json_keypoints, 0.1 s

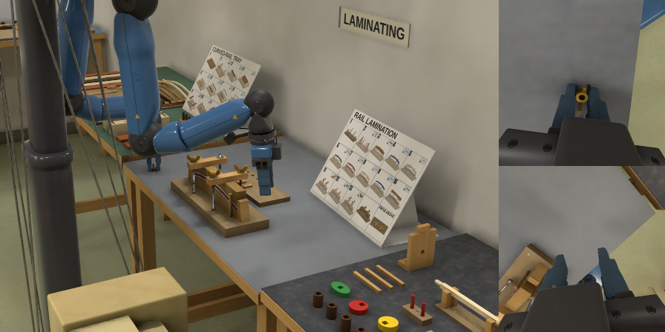R 336 -431 196, 8 -6 -99, -60 -80 1, 44. L 293 276 14, 0 0 -100, -96 28 0, 19. Base. Camera -539 -1961 935, 44 82 -36, 88 -47 1
{"right": {"points": [327.2, -423.6, 315.9, 355.6, -405.6, 196.3, 317.3, -457.0, 196.7]}, "left": {"points": [293.1, 276.4, 133.7, 274.6, 281.3, 13.6, 312.1, 270.4, 13.7]}, "base": [0.0, 0.0, 0.000]}

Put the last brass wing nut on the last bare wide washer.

{"right": {"points": [327.4, -423.8, 315.7, 355.8, -405.8, 196.2, 317.5, -457.2, 196.5]}, "left": {"points": [293.0, 276.4, 133.8, 283.7, 278.8, 13.7, 302.9, 273.2, 13.8]}, "base": [-0.1, -0.1, 0.000]}
